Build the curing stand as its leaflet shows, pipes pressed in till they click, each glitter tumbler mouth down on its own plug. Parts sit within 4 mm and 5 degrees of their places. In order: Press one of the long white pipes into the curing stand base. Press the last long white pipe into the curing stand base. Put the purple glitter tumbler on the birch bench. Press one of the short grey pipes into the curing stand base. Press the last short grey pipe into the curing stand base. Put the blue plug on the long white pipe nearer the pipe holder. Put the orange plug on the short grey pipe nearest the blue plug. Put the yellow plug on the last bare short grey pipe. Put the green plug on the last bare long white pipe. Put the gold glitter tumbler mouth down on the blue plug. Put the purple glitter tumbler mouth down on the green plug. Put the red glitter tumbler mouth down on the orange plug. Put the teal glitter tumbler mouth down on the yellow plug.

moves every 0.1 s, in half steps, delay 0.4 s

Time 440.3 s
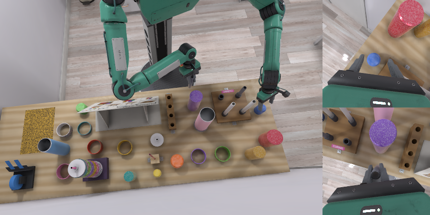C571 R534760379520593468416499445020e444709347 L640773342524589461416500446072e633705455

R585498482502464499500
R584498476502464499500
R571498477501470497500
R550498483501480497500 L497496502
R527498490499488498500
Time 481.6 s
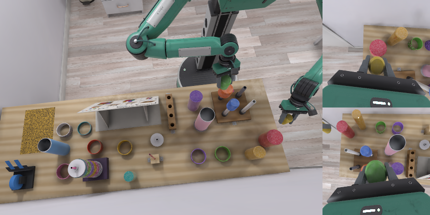C571 R565717352513592463406500466051e466677382 L646746311498587450400500505038e710706407

L454504597500526500500
L450504602500526500500
L451504598500526500500
L449506601502526501500
L450506602502526501500
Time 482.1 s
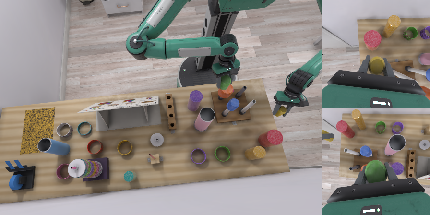C571 R565717352513592463406500466051e466677382 L639747324492587451402500517038e714707413

L452504600500528500500e509506521
L453504599500526500500e504506517
L455504596500524500500
L465504575502520501500
L476502550502514501500
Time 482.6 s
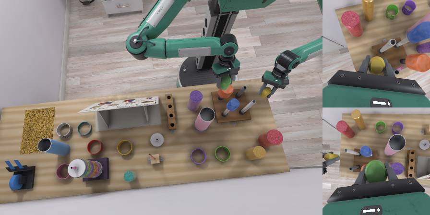C571 R565717352513592463406500466051e466677382 L624749355478587455410500544038e718711422

L489500525500506500500
L496500507500502500500
hold
hold
L495498493
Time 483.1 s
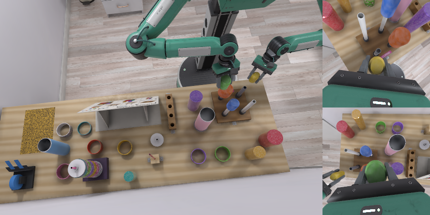C571 R565717352513592463406500466051e466676382 L614750374470587460420500559038e717714426

L487500481
L477504468
L471508460
L476516464
L482522472
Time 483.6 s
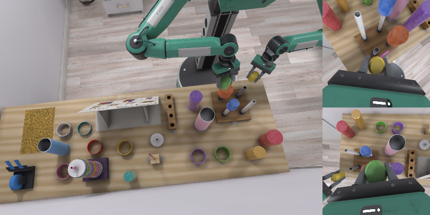C571 R565717352513592463406500466051e466676382 L613750373470587460420500560038e716714424

L489522485
L497522497
L500518503
L502512501
L500510503
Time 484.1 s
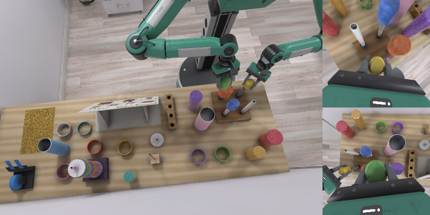C571 R565717352513592463406500466051e466676382 L607754364470587460420500560038e709717419

L497510503
L496510505
L495510506
L495508506
L498506506
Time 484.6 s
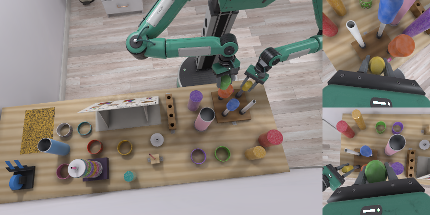C571 R565717352513592463406500467051e466676382 L606758364470587460420500560038e709718421

L500506503
L503506503
L503504500
hold
L502498501500500500504
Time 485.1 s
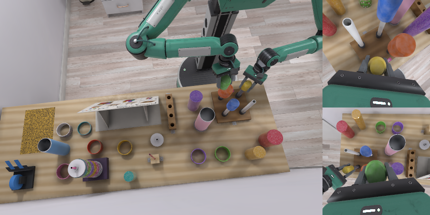C571 R565717352513592463406500466051e466676382 L606760364470587460420500560040e708719421

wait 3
L502498501498500499504
hold
hold
L502510501
L502522501e502502501
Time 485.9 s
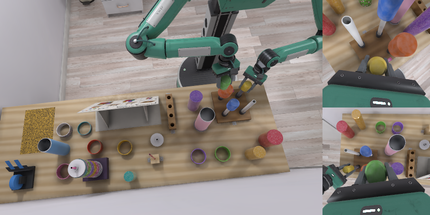C571 R565717352513592463406500467051e466676382 L606761364470587460420500560043e708719421

L500528503e500502503
L502526501e499504504
L502520501
L502514501500500500517
L502506501
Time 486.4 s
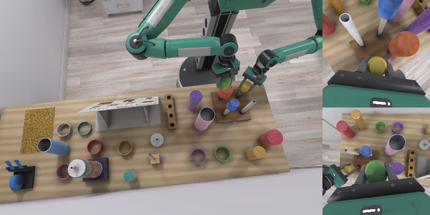C571 R565717352513592463406500467051e466677382 L606763364470587460420500560043e708719421

hold
hold
L500496503
L500480503
L500458503
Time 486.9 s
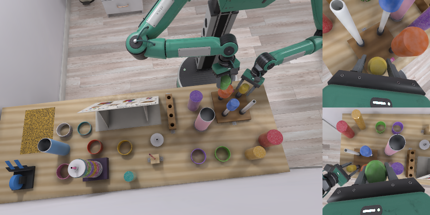C571 R565717352513592463406500466051e466677382 L606769364470587460420500560060e707720423

L500428500
L502408494500500500526
L504404477499498502500
L506412453499496502500
L508438426499494502500e490468450
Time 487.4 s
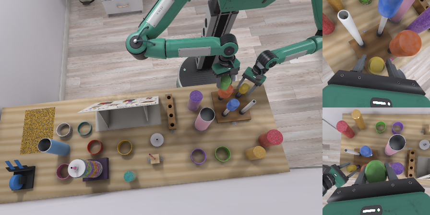C571 R565717352513592463406500466051e466677382 L606762364470587460420500560060e708719422

R503500503 L509466406496492502500e486472454
R516504503500498500500 L510490398496492502500
R533512504500494500500 L510506396496492502500
R557522507500490500500 L511518397496492502500
R579530506500486500500 L513524398495492503500
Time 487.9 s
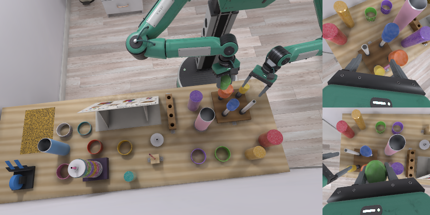C571 R565717352513592463406500467051e466677382 L608740347471586457417500556086e707710409

R590534505500484500500 L514526397495492503500
R593536508500484500500 L511528397496492502500
R590536508498484499500e576524470 L510528398496492502500
R590536508498484499500 L510526398493492502500
R589534507500484500500 L512526400493492502500
